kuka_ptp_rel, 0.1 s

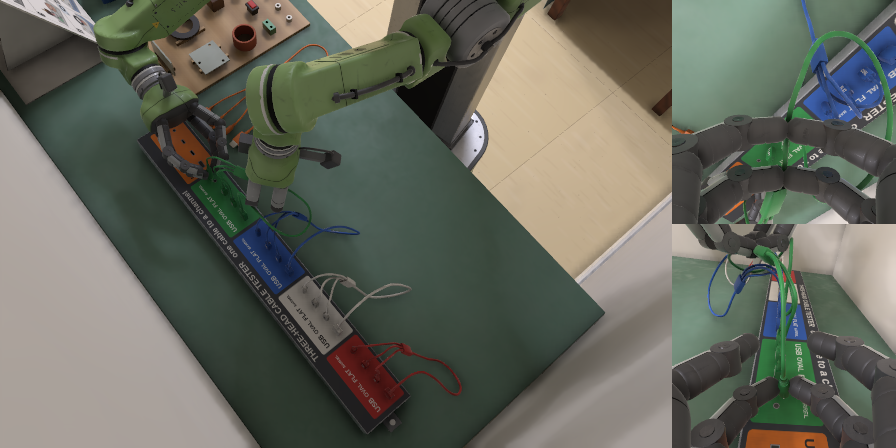R joints 15 14 33 25 110 -104 6, 596 -87 80, 26 94 -22, 96 -23 14, 32, tips 18 -24 147, 18 24 147, -18 10 148, -18 -11 148. L joints -16 12 51 46 137 132 -2, 577 30 128, 5 -10 -99, 87 48 0, 0, tips 18 8 131, 18 -5 131, -18 -6 131, -18 7 131. Torso joints 735. Base. Camera 856 308 980, -32 -17 -93, -61 79 6

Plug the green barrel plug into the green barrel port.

R: GRIP(32.6)
R: SET_middle({middle_x 0.0, middle_y -1.2, middle_z -0.5})
R: SET_ring({ring_x 0.0, ring_y 1.0, ring_z -0.5})
